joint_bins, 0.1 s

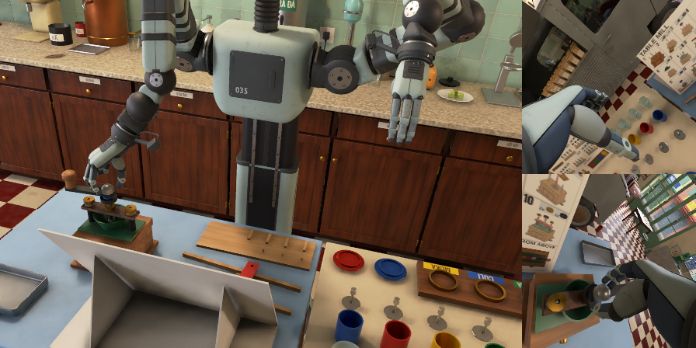R joints 142 -3 12 124 36 2 54, 463 -248 204, -1 0 -100, 67 -75 -1, 33, tips 13 16 104, 20 62 105, 6 62 105, -8 34 55. L joints 171 60 45 110 78 -17 -46, 438 345 444, 0 0 -100, -100 0 0, 81, tips 13 10 103, 18 -89 104, 3 -89 105, -11 -90 102. Torso joints 814. Base. Camera 1241 282 776, -84 -19 -51, -25 97 6

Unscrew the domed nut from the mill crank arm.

120 123 131 110 141 95 157 105 128 128 128 128 128 128 128 128 128 128 128 128 128 128 128 128 128 128 128 255 128 128 128 128 128 128 128 128 128 128 128 128 128 128 128 128
